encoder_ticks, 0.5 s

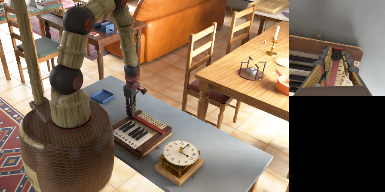R joints -18 25 44 97 0 13 -93, 466 145 79, 0 0 -100, 93 36 0, 24. Torso joints 340. Base. Camera -385 -969 1095, 54 64 -54, 77 -64 2
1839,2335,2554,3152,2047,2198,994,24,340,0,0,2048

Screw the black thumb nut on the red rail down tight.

1838,2335,2557,3153,2049,2195,1261,0,340,0,0,2048
